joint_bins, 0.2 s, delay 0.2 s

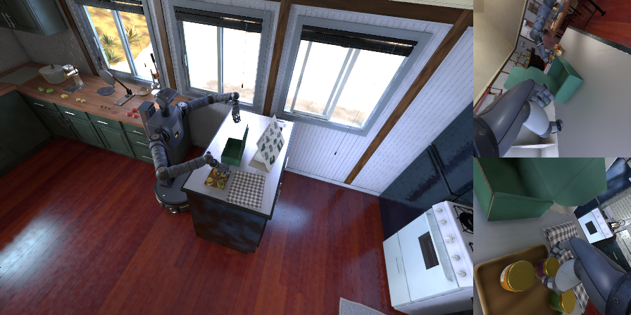R joints 90 58 -85 98 76 -59 11, 607 -271 46, 8 -12 -99, 87 50 0, 39, tips 15 19 124, 24 73 125, 7 74 125, -10 40 61, -21 40 55. L joints 79 58 -53 85 117 -77 -73, 581 265 165, 41 -20 -89, 8 98 -18, 45, tips 15 -17 124, 21 -76 125, 4 -76 125, -12 -77 121, -28 -79 109. Torso joints 616. Base. Camera 885 -1241 1327, -13 67 -73, 97 23 4

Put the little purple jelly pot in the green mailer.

149 121 127 121 137 110 135 63 128 128 128 128 128 128 127 129 129 128 128 127 128 129 127 129 127 128 126 128 127 128 120 128 128 128 128 128 128 128 128 128 128 128 128 128 128 128 126 128 128 128
